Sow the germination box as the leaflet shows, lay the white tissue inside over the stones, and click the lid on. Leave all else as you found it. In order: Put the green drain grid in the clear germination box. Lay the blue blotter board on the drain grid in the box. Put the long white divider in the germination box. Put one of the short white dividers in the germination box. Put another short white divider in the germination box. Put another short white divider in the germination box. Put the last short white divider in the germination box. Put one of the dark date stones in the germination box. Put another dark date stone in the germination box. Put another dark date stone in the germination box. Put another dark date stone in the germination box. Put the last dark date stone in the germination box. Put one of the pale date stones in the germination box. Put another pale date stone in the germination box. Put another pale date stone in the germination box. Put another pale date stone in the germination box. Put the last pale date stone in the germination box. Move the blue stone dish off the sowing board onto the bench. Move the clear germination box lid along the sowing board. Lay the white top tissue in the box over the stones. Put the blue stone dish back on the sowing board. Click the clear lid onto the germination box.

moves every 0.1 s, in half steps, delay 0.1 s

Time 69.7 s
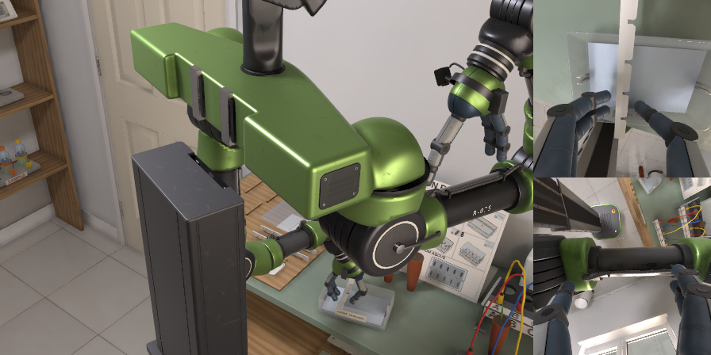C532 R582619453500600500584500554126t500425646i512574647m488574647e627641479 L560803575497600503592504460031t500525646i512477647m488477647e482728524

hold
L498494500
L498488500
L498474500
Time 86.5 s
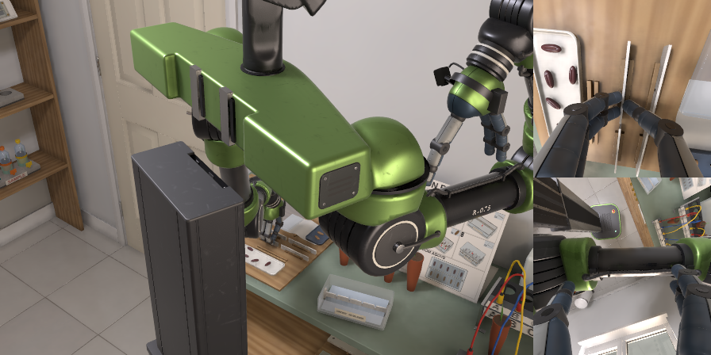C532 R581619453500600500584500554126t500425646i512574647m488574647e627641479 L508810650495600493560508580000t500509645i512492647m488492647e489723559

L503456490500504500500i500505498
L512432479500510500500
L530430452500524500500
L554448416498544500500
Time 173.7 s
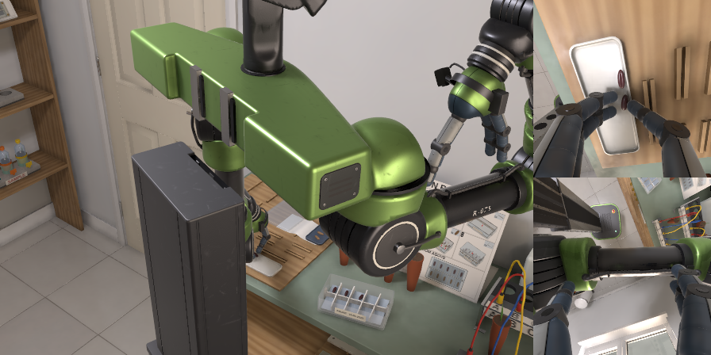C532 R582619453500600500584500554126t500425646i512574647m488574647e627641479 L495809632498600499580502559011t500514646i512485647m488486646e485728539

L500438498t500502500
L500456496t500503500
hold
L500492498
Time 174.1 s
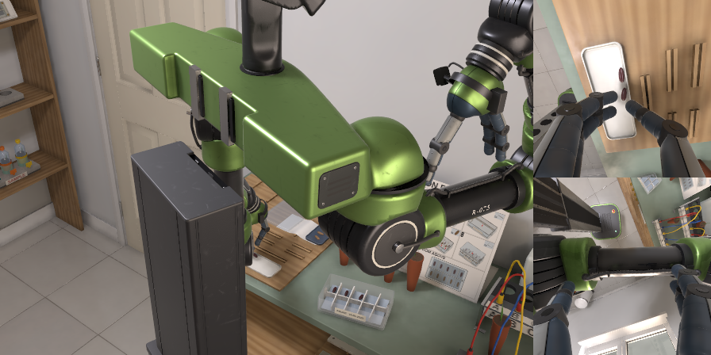C532 R581619453500600500584500554126t500425646i512574647m488574647e627641479 L494800633498600499580503560011t500514646i512485647m488486646e485728538

hold
hold
hold
Lt500505502i500495502m500495502
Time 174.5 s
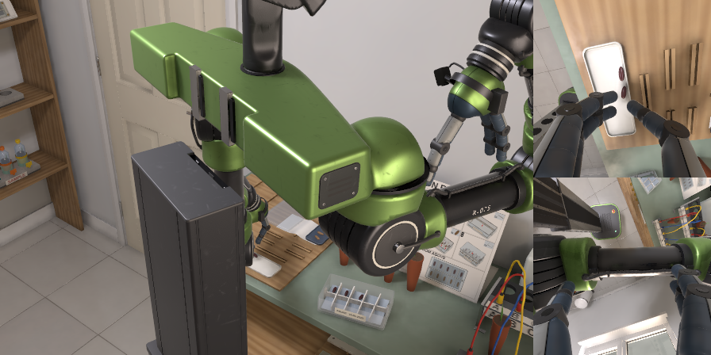C532 R581619453500600500584500554126t500425646i512574647m488574647e627641479 L495800632498600499580503559012t500515646i512485647m488486646e485728538

Lt500519505i500482504m500479505
Lt500536506i500459504m500466505
Lt500546501i500455502m500451500
Li500466498m500459496
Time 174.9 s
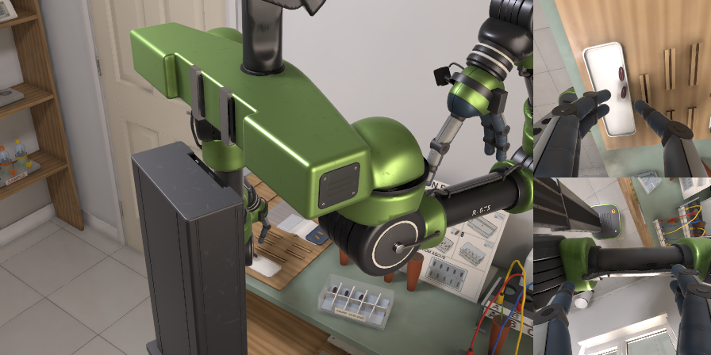C532 R581619453500600500584500554126t500425646i512574647m488574647e627641479 L495800632498600499580503559045t500532651i512469651m488469651e485728538

Lt500523495i500479496
Lt500516495i500485495m500486496
Lm500494498
Lt500505498i500496498m500499499
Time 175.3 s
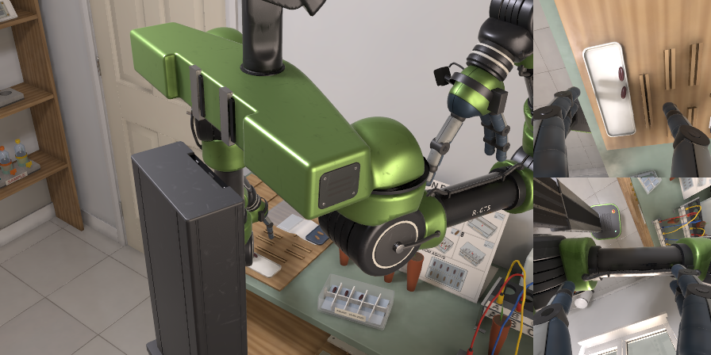C532 R581619453500600500584500554126t500425646i512574647m488574647e627641479 L495800633498600499580503559121t500569648i512433649m488429648e485728538

Lt500491499i500509499m500510499
L498500498t500489500i500511500m500511500
L498500498500502500500t500489500i500511500m500511500
L498502498t500489500i500511500m500511500
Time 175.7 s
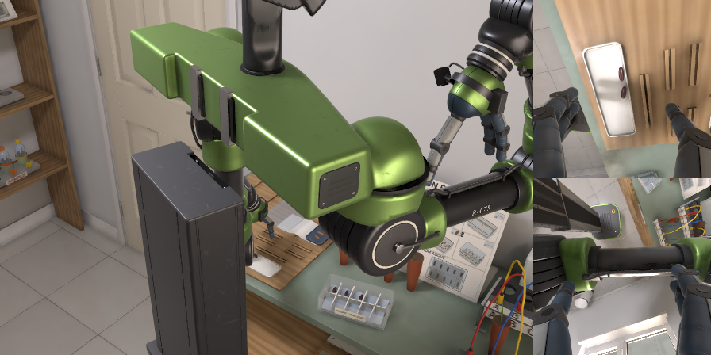C532 R581619453500600500584500554126t500425646i512574647m488574647e627641479 L495800632498600499580503559114t500567646i512436647m488435647e485728538

Lt500489500i500511500m500511500
L500502496t500490500i500511500m500511500
Lt500490500i500511500m500511500
L500502496t500490498i500511495m500511496
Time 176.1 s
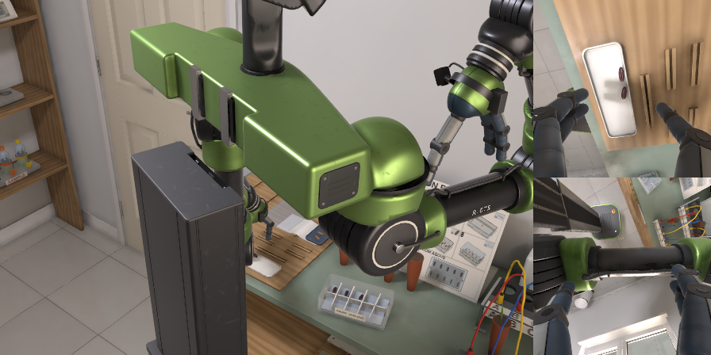C532 R581619453500600500584500554126t500425646i512574647m488574647e627641479 L494800632497600499581503559089t500554646i512448647m488448647e485728538

L500502496t500490494i500511491m500511492
L498502496500502498500t500489489i500513485m500512486
L498504496t500487486i500511488m500512487
L498504496t500488489i500511492m500511491
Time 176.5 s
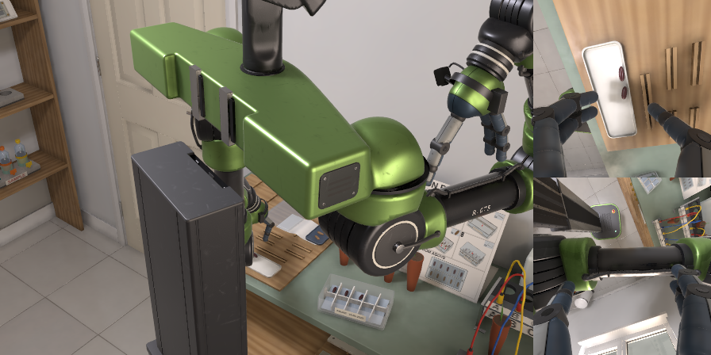C532 R581619453500600500584500554126t500425646i512574647m488574647e627641479 L495801632498600499581503559062t500542641i512463639m488462640e485728538

L498504496t500489493i500510497m500511496
L498504496502502500500t500490497i500510499m500509499
L498504494t500489499i500512500m500512500
L500504494t500488500i500505500m500510500
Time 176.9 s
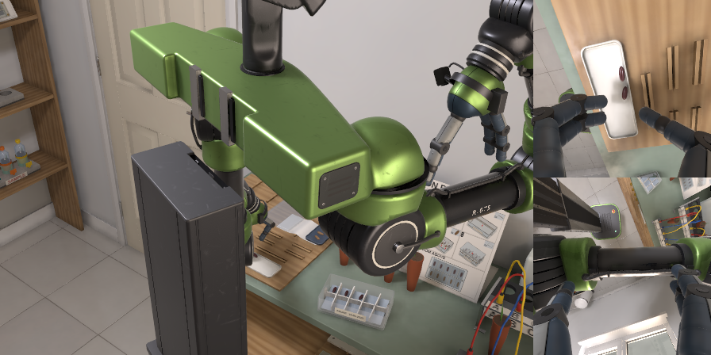C532 R581619453500600500584500554126t500425646i512574647m488574647e627641479 L494802632498600499582502558035t500528630i512476631m488475631e485728538

L500504494t500495500i500505500m500505500
L500504496500502498500t500495500i500504500m500504500
L498504496t500499499i500503499m500502499
L498504496t500499500i500501500m500501500
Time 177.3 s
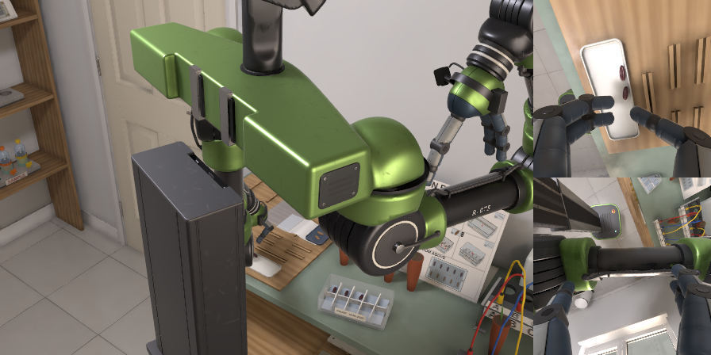C532 R581619453500600500584500554126t500425646i512574647m488574647e627641479 L494802631498600499582502557018t500518630i512483631m488484631e485728537

Lt500498499i500501499m500501499
L498502496t500499500i500501500m500501500
L498502496502500498500
L498504496t500497499i500503499m500503499
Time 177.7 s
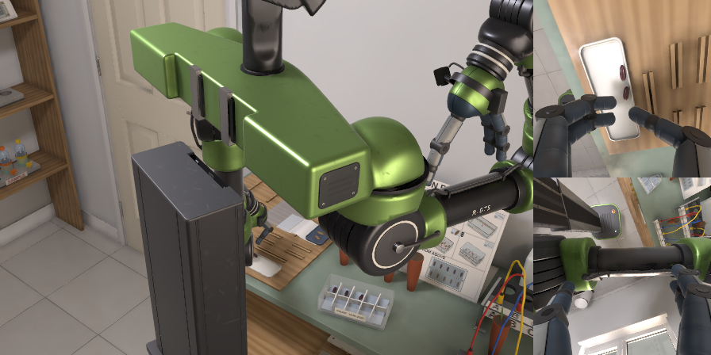C532 R581619453500600500584500554126t500425646i512574647m488574647e627641479 L494803631499600499582501557014t500516629i512485630m488485630e485728537

Lt500499500i500501500m500500501
L500502496500502500500m500499500
L500502496t500501501m500499501
hold
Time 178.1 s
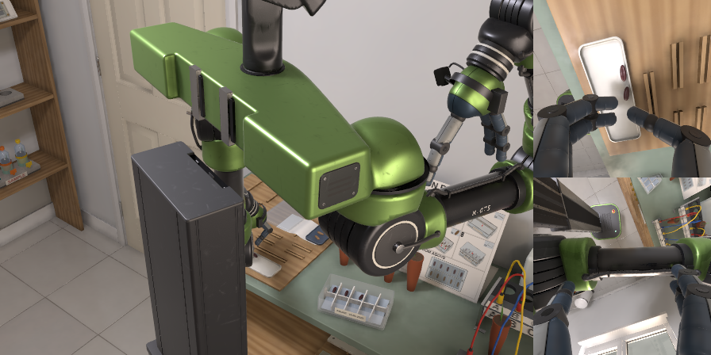C532 R581619453500600500584500554126t500425646i512574647m488574647e627641479 L494804631500600500582500557011t500515629i512486630m488486631e485728537

hold
L498500498i500499500
hold
L498502498
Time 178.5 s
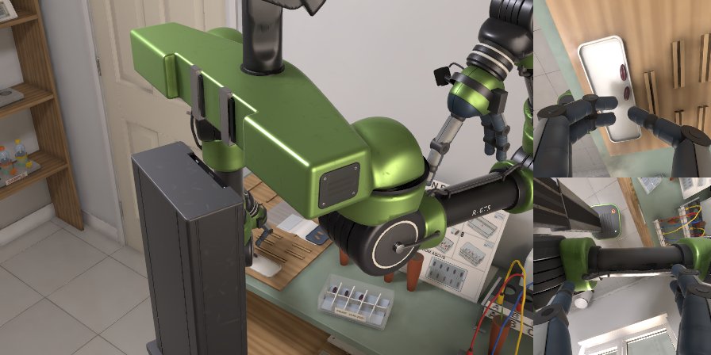C532 R581619453500600500584500554126t500425646i512574647m488574647e627641479 L494804631500600500583500556012t500515630i512486630m488486631e485728537

hold
hold
hold
L502518504502498500500
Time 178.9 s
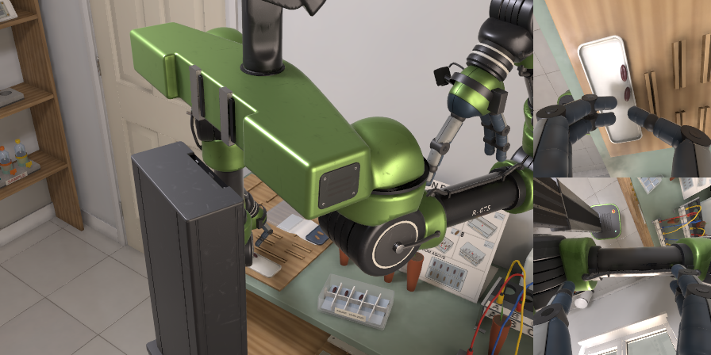C532 R581619453500600500584500554126t500425646i512574647m488574647e627641479 L494805630500600499583500556013t500515630i512486630m488486631e485728537

L505536508502494500500
L505546510
L503544508502494498500
L498530500
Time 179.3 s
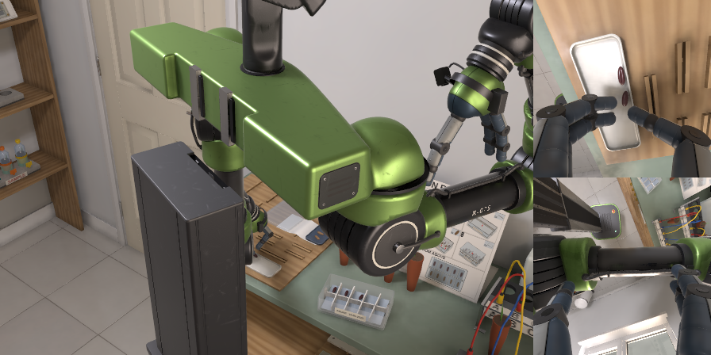C532 R581619453500600500584500554126t500425646i512574647m488574647e627641479 L495809632500600500582500558013t500515630i512486630m488486631e485728539

L491516493
L487506489
L485504487
L485504487
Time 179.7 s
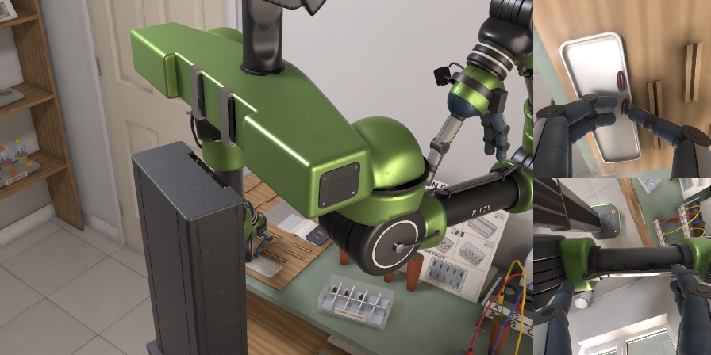C532 R581619453500600500584500554126t500425646i512574647m488574647e627641479 L494813632501600501581499559013t500515629i512486630m488486631e484728540

L485504487
L487498489
L487492493
L490484503500494502500
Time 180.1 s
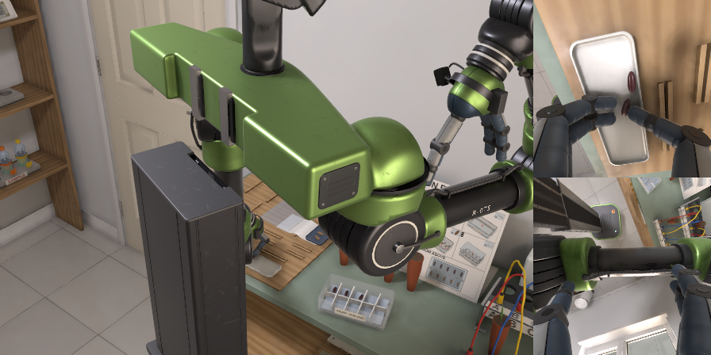C532 R581619453500600500584500554126t500425646i512574647m488574647e627641479 L492814630501600501581499559013t500516630i512486630m488486631e484728538

L489478517500488500500
L485484535500478500500
L482492550500470500500
L483506541500474500500
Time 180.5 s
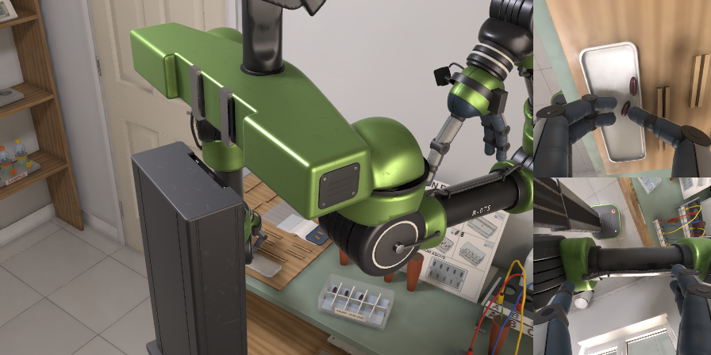C532 R581619453500600500584500554126t500425646i512574647m488574647e627641479 L490811632501600501577499564013t500516630i512486630m488486631e484728539

L488514523
L488512501
L489506491
L487504485
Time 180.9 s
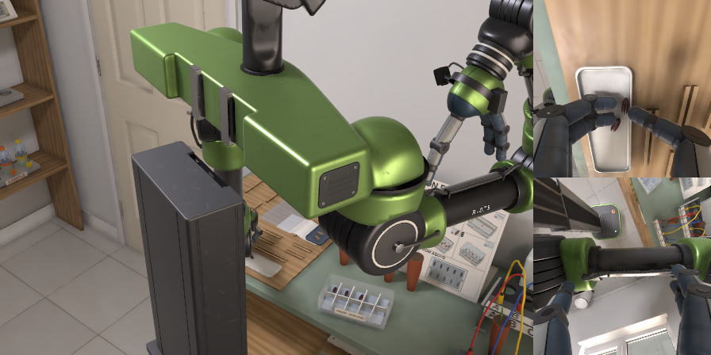C532 R581619453500600500584500554126t500425646i512574647m488574647e627641479 L488813637501600500570499572013t500515629i512486630m488486631e483727544

L487506485
L487506485
L489502487
L491490489
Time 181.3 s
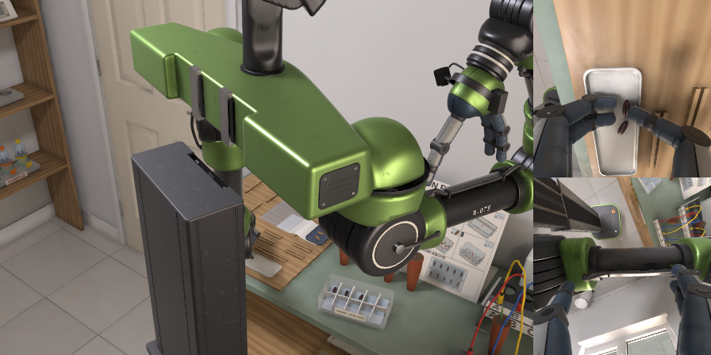C532 R581619453500600500584500554126t500425646i512574647m488574647e627641479 L486814635501600501570499572013t500516630i512486630m488486631e483727542

L495476492
L501452492
L507434489
L511426487
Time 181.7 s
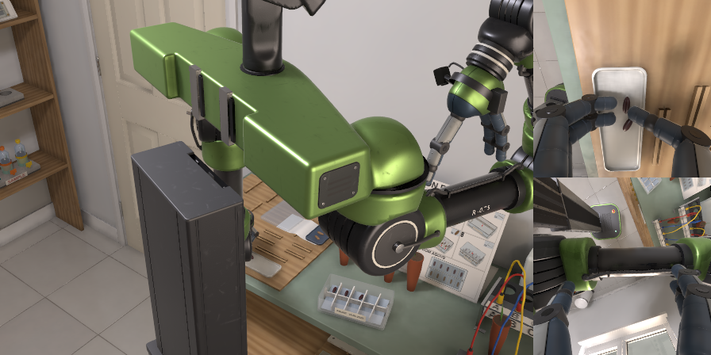C532 R581619453500600500584500554126t500425646i512574647m488574647e627641479 L485811634500600501570499572013t500516630i512486630m488486631e483728540

L511434487
L509454491
hold
hold
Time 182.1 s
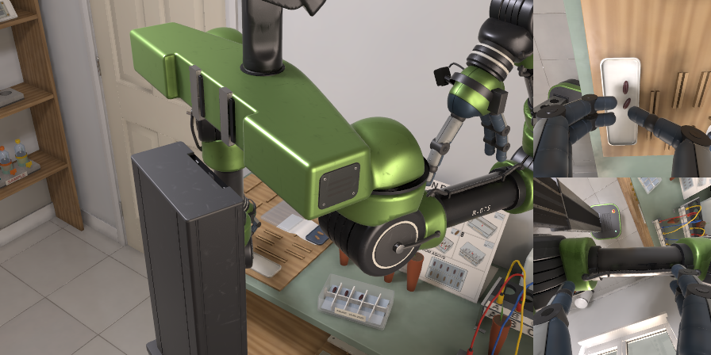C532 R581619453500600500584500554126t500425646i512574647m488574647e627641479 L487800632500600501570499572013t500516630i512486630m488486631e484728535

hold
hold
L498498498
Lt500502503i500498503m500498502
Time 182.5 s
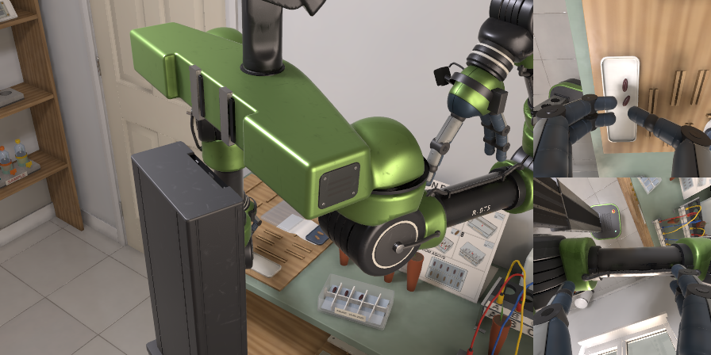C532 R581619453500600500584500554126t500425646i512574647m488574647e627641479 L487799632500600501570499572013t500516630i512486630m488486631e484728535

Lt500515512i500486512m500486511
Lt500537518i500464518m500464517
Lt500551514i500451514m500451514
Lt500544505i500455505m500455505
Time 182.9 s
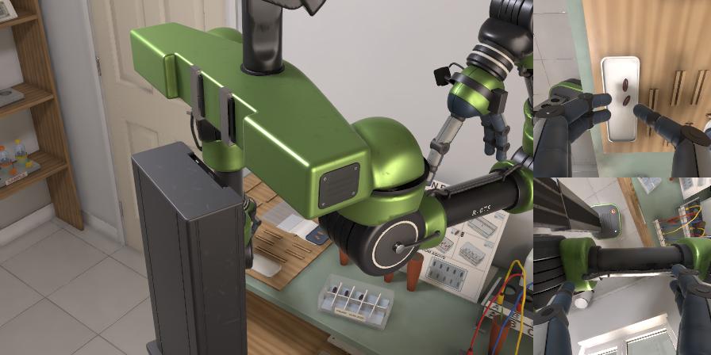C532 R581619453500600500584500554126t500425646i512574647m488574647e627641479 L487799632500600501570499572039t500529641i512472642m488473642e484728535

Lm500472499
hold
Lt500505499i500495499m500494499
Lt500503499
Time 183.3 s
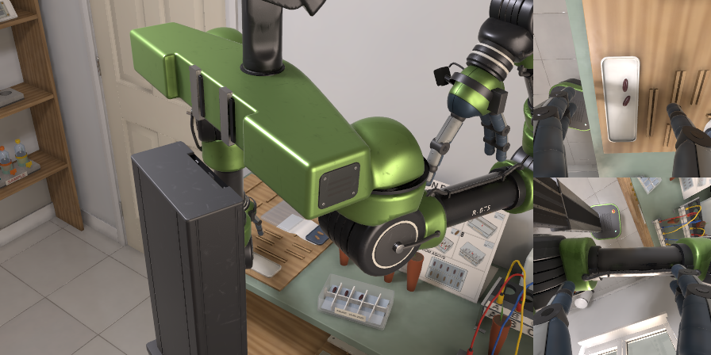C532 R581619453500600500584500554126t500425646i512574647m488574647e627641479 L487799632500600501570499572126t500572646i512429647m488429647e484728535

Lt500492499i500508499m500508499
Lt500489500i500511500m500512500
Lt500489499i500511499
L500500500t500489499i500510499m500511499
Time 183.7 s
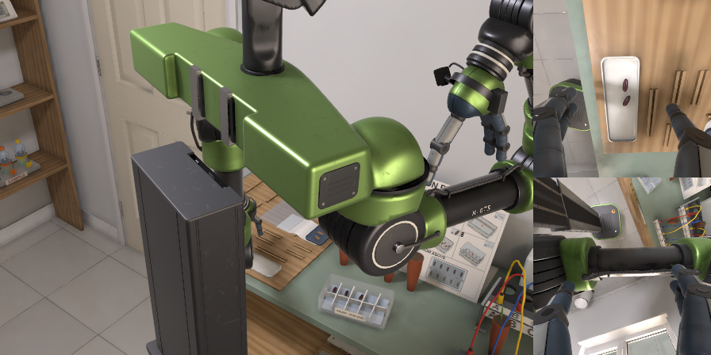C532 R581619453500600500584500554126t500425646i512574647m488574647e627641479 L487799632500600501570499572113t500566646i512436647m488436647e484728535

Lt500489500i500511500m500511500
L500500498500502500500t500488500i500512500m500511500
Lt500487500i500513500m500512500
L500500498t500488500i500512500m500512500
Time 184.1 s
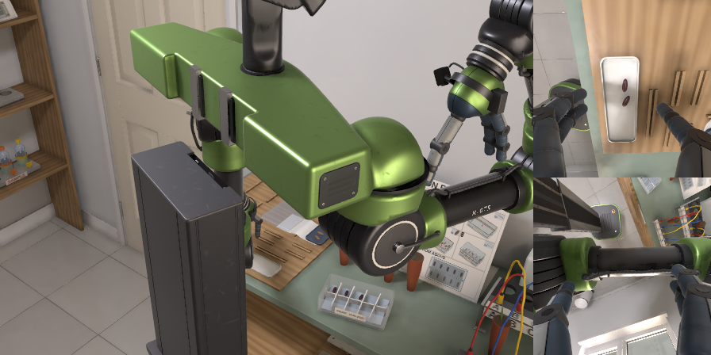C532 R581619453500600500584500554126t500425646i512574647m488574647e627641479 L487800632500600501570499572091t500555646i512447647m488446647e484728535

L500500498498502502500t500488500i500512500m500512500
Lt500488500i500512500m500512500
Lt500488500i500512500m500512500
L500500500500502500500t500488500i500512500m500512500
